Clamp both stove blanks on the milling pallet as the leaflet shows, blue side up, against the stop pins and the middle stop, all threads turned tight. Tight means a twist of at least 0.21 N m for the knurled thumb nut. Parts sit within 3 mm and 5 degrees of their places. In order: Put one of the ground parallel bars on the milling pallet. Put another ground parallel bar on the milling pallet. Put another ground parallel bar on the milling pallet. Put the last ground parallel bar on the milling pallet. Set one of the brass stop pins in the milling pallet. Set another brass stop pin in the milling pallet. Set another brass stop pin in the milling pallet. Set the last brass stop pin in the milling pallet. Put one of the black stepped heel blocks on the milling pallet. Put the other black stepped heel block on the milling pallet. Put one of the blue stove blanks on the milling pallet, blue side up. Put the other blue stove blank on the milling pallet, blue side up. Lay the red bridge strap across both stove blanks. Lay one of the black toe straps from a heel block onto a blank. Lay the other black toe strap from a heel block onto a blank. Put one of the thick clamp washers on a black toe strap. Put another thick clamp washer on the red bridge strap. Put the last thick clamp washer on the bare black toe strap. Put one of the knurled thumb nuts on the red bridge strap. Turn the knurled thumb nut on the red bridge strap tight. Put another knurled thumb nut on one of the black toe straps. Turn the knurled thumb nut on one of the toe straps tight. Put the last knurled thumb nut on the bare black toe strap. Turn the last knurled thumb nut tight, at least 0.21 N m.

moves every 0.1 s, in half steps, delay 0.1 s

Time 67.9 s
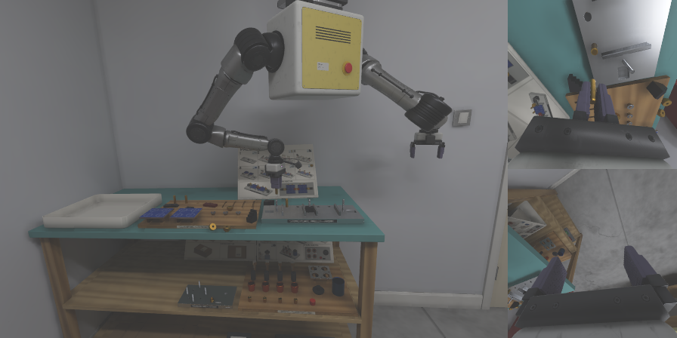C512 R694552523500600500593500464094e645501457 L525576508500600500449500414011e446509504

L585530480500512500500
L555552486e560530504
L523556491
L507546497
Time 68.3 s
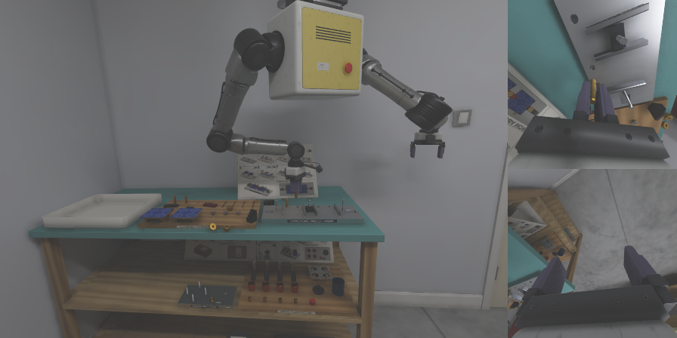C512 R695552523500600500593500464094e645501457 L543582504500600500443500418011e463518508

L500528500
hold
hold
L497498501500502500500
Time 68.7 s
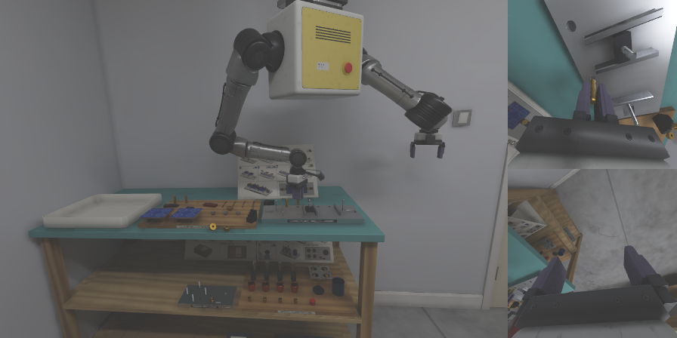C512 R694552523500600500593500464094e645501457 L544588503501600500443500418011e465520507

hold
hold
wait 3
L501500498
L501502498499498502500
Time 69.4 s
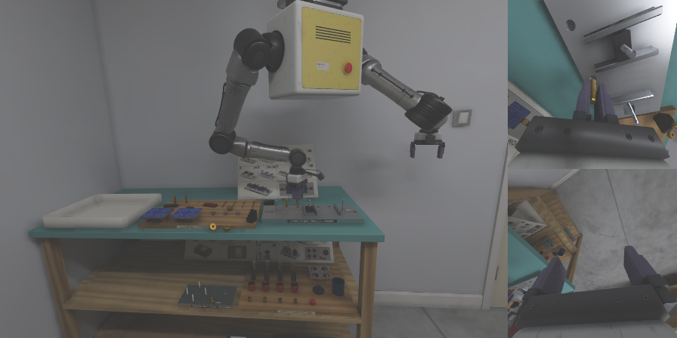C512 R694552523500600500593500464094e645501457 L544588504501600500442500419011e465520507

L501504498
L502506501
L500508500
L500510500
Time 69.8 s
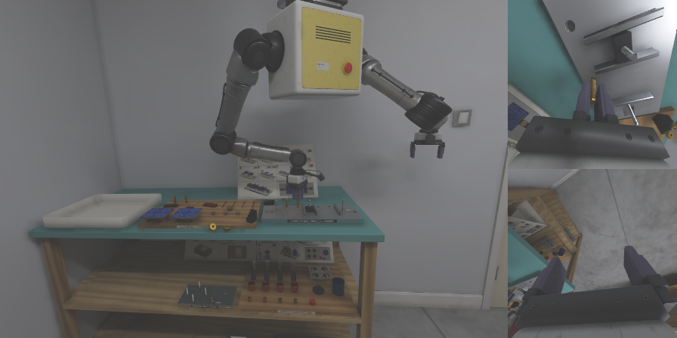C512 R694552523500600500593500464094e645501457 L544589503500600500443500418011e466520507

L500510500
L500510500
L500510500
L500510500
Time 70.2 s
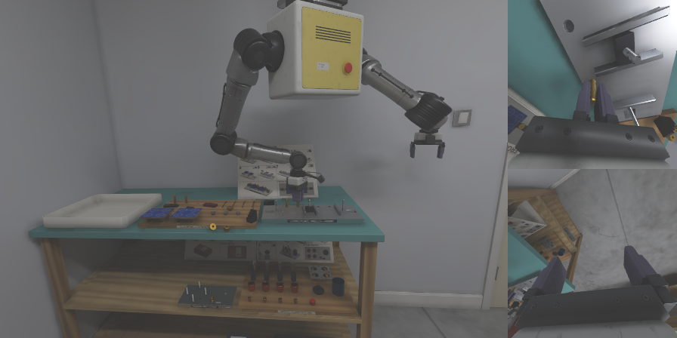C512 R694552523500600500593500464094e645501457 L544591503500600500443500418011e466521506

L500510500
L500510500
L500508500
hold
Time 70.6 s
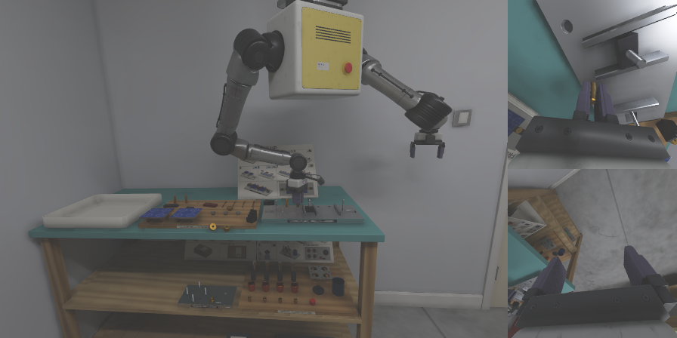C512 R694552523500600500593500464094e645501457 L544593503500600500443500418011e467521506

hold
L500502500500500500510
hold
hold
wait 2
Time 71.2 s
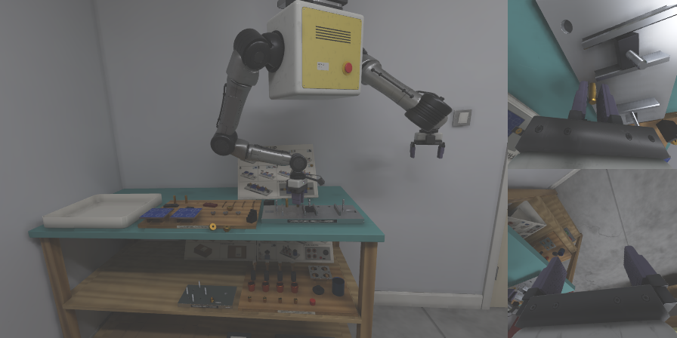C512 R694552523500600500593500464094e645501457 L544594503500600500443500418021e467521506

hold
L500488500
L500470500
L491454503500498500500
L474446507500494500500
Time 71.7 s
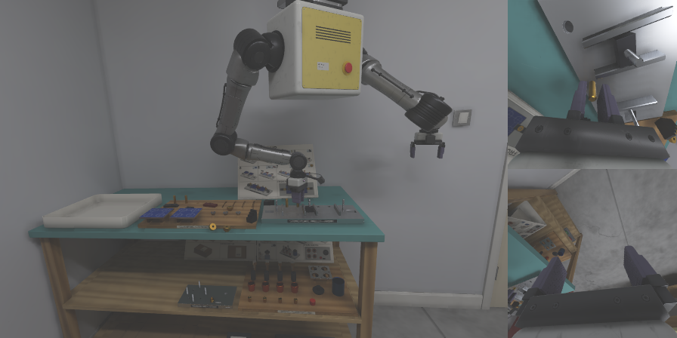C512 R694552523500600500593500464094e645501457 L544591503500600500443500418021e466521506

L442456511500488500507
L406480521500480500500
L380496528500474500500
L372502529500472500500
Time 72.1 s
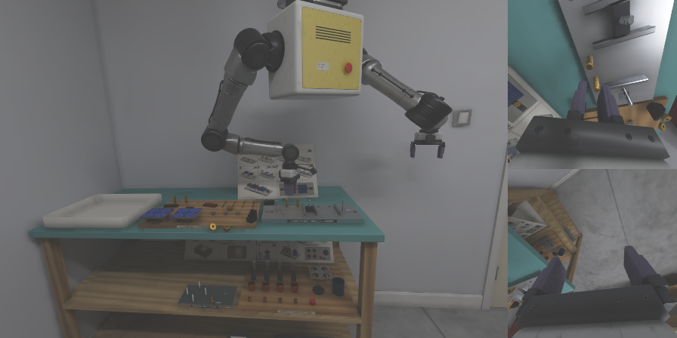C512 R695552523500600500593500464094e645501457 L533583506500600500450500414021e454515505

L372502529500472500500e405440455
L372502529500472500500e415436455
L372500529502470501500e423436453
L372502529500470500500e433438450
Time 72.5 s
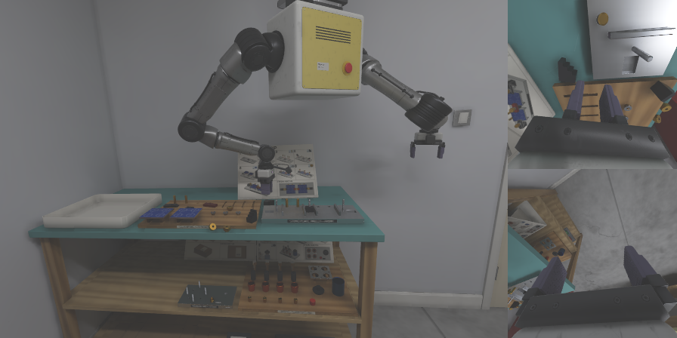C512 R694552523500600500593500464094e645501457 L507583512500600500468500405028e434503496

L373502531500472500500
L371500531500472500500
L373500528500472500500
L372502529500472500500
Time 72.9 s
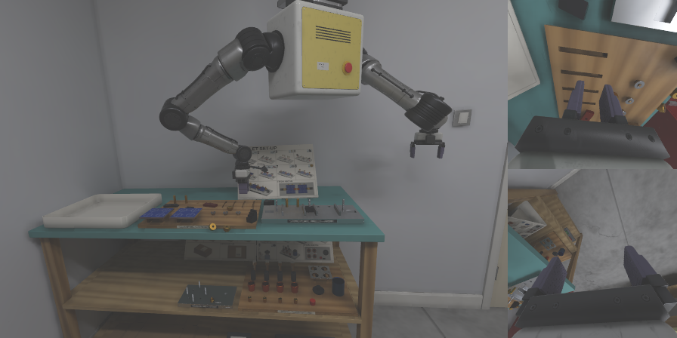C512 R694552523500600500593500464094e645501458 L481583518500600500488500401028e422491486

L373502531502472501500
L373500531500472500500
L373500528500472500500
L372500529500472500500
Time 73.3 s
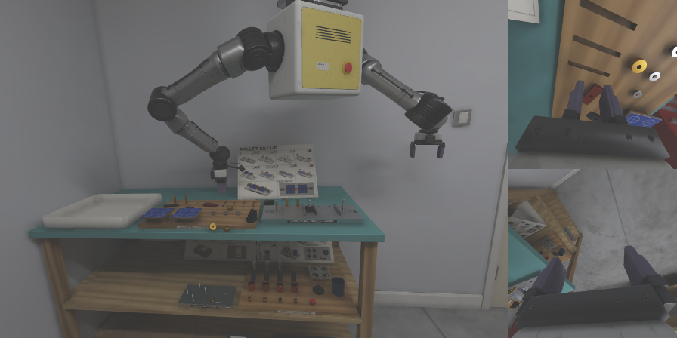C512 R694552523500600500593500464094e645501458 L455583525500600500508500400028e416482478

L372502529499472502500e489474498
L372502532499472502500e494482508
L377500528502472501500e497492508
L390500525502474501500
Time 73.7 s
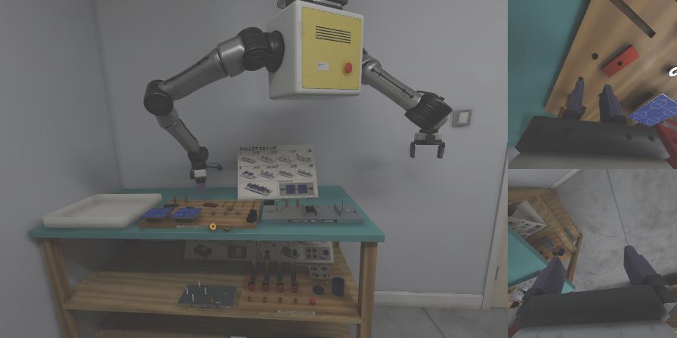C512 R694552523500600500593500464094e645501457 L428584531500600500528499404028e414477478

L416508518500480500500
L452522514500490500500
L482526505
hold
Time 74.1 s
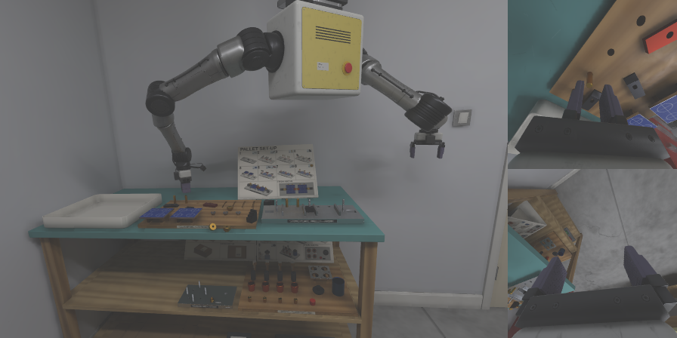C512 R694552523500600500593500464094e645501457 L411585535501600500541500409028e415479480

hold
L500500500
hold
hold
L500500500
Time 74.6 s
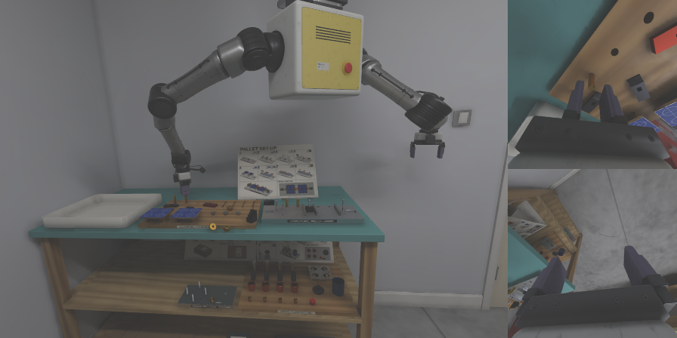C512 R694552523500600500593500464094e645501457 L410587535500600500541500409028e415480481

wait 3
L499512502500498500500
L498524503
L501532503499498502500
L500530500499500502472
L500520500
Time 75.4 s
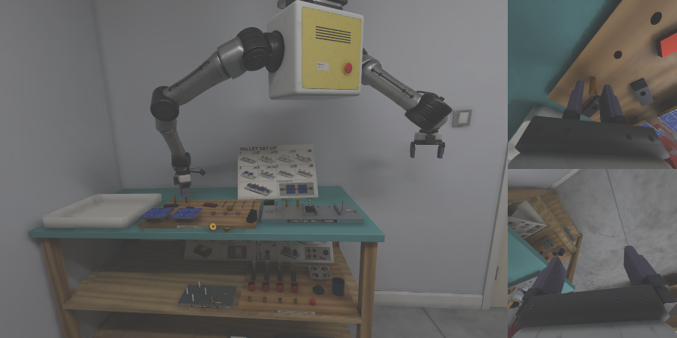C512 R694552523500600500593500464094e645501457 L410591536500600500542500409028e417483483

L498510499
hold
hold
hold
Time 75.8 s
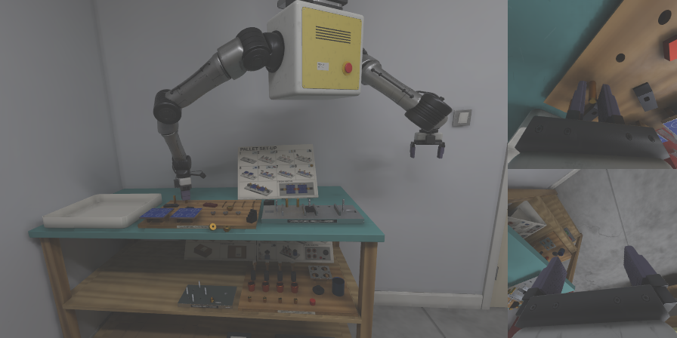C512 R694552523500600500593500464094e645501457 L410594536500600500542500409018e418485484

hold
hold
hold
L500480500
L506458499
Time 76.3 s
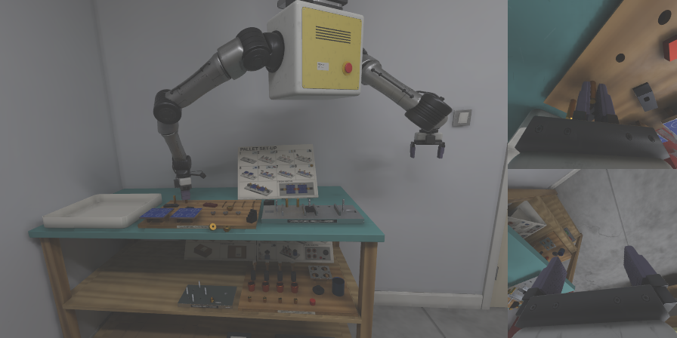C512 R694552523500600500593500464094e645501457 L410594536500600500542500409011e418485484

L529442493e475452473
L559442487e476452472
L595458480e483470474
L618480475e494492484
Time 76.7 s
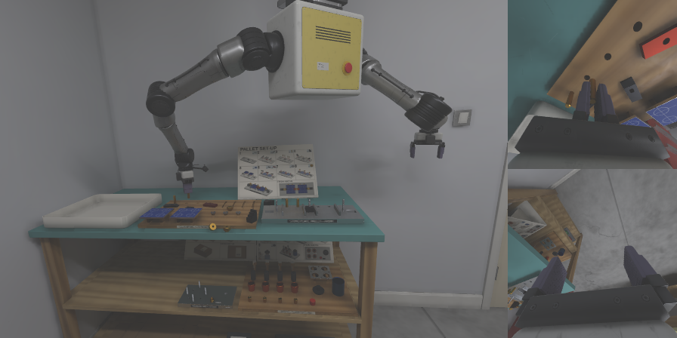C512 R694552523500600500593500464094e645501457 L416584534499600500542500409011e414477479

L632494473
L633496471
L633496471501500498500
L632494473
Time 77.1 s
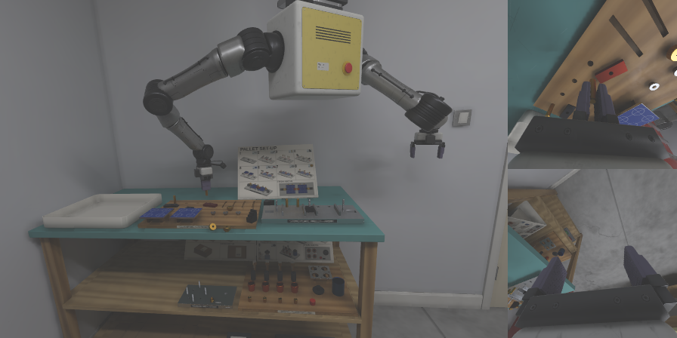C512 R694552523500600500593500464094e645501457 L441581529499600500542500409011e414478477

L630494474
L630494474
L632496473e531548533
L630496472
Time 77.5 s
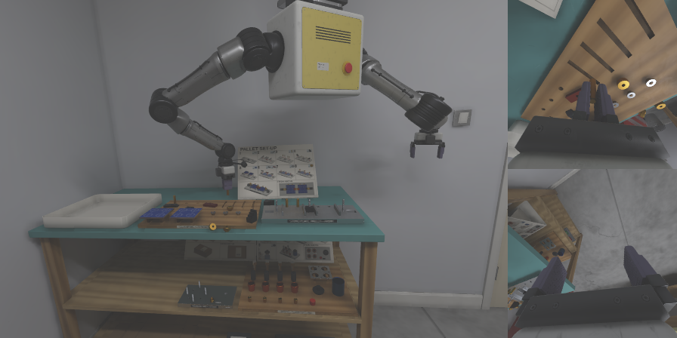C512 R694552523500600500593500464094e645501457 L467580523500600500542501409011e418486479

L629494473
L630494472
L632494473
L632494473
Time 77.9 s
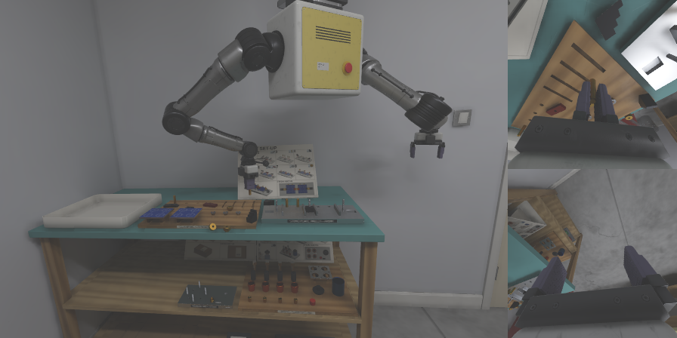C512 R694552523500600500593500464094e645501457 L494579517500600500542500409011e427498486

L632494473e583568541
L630494472e590566541
L630494472
L630496472
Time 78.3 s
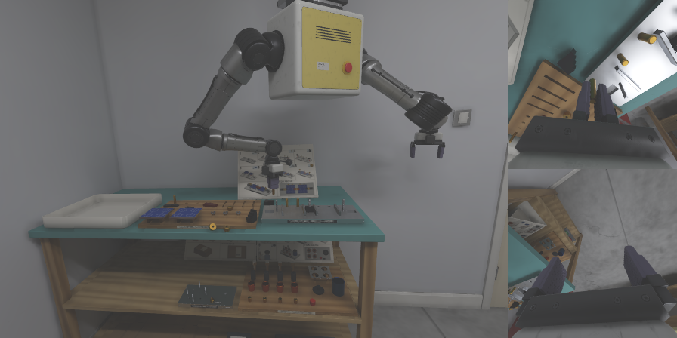C512 R694552523500600500593500464094e645501457 L521577511500600500542501409011e444512495

L632494473
L629494473
L622500473
L610512475e606532506
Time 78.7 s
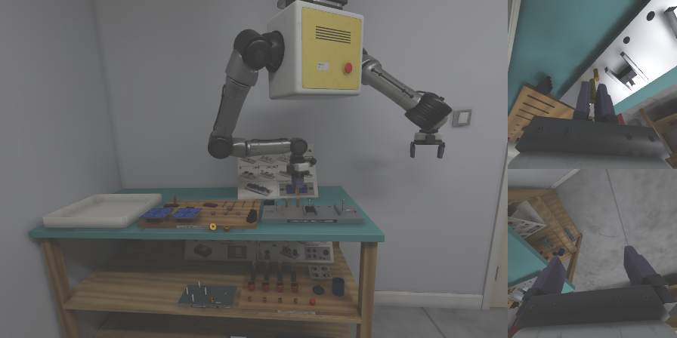C512 R694552523500600500593500464094e645501457 L548576506500600500542500409011e467524499

L579534483
L549552492
L518558495
L506546499
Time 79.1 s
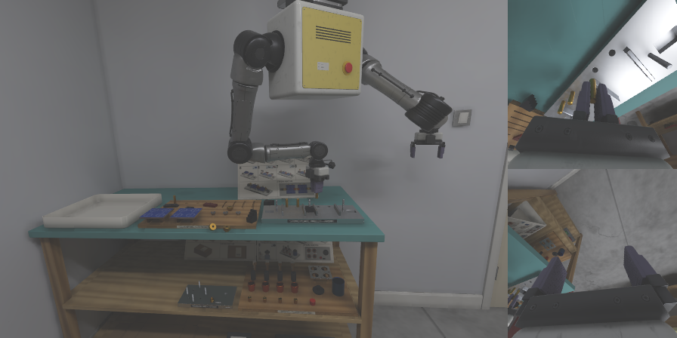C512 R695552523500600500593500464094e645501457 L565583502499600500542500409011e484530498

L500526500
hold
hold
L497500501
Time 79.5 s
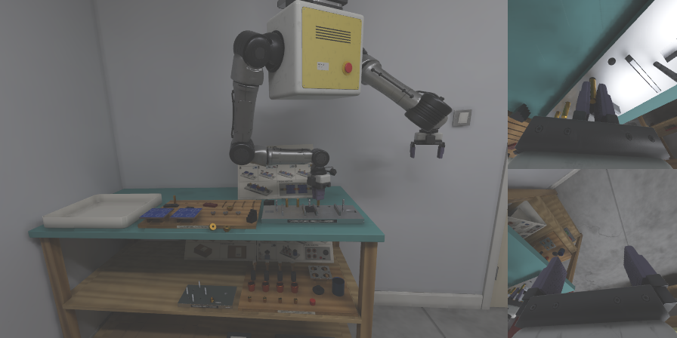C512 R694552523500600500593500464094e645501457 L566589501500600500542500409011e485531497

hold
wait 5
L501500498500502500500
L501504498
L500508500
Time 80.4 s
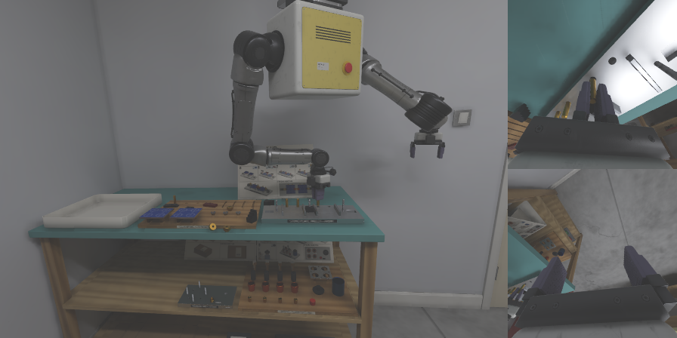C512 R694552523500600500593500464094e645501457 L566589501500600500542500409011e485531497

L500510500
L500510500
L501508498
L500510500
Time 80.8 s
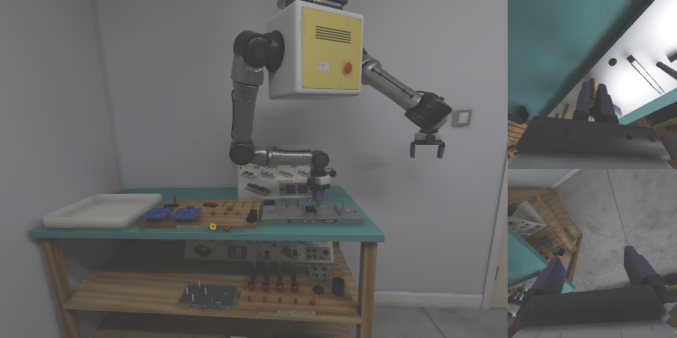C512 R694552523500600500593500464094e645501457 L566591501500600500541500409011e486531496

L500510500
L500510500
L500508500
hold
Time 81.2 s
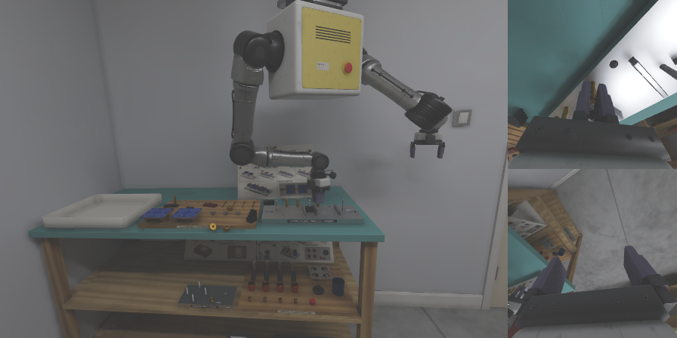C512 R694552523500600500593500464094e645501457 L566593501500600500541500409011e486531496

hold
L500502500500500500510
hold
hold
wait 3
